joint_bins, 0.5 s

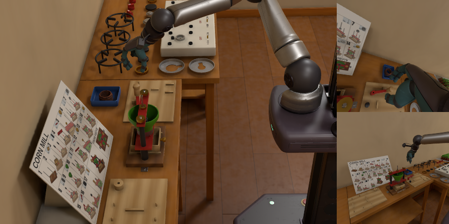R joints 63 58 84 91 -89 62 60, 624 -149 234, 0 1 -100, 90 -43 0, 39, tips 15 20 125, 24 74 125, 7 74 125, -10 40 66, -22 39 59. Torso joints 674. Base. Camera 390 1398 1279, 6 -78 -63, -100 -4 -5

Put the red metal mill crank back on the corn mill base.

137 177 115 123 122 85 44 104 128 128 128 128 128 128 128 128 128 128 128 128 128 128 128 127 128 128 128
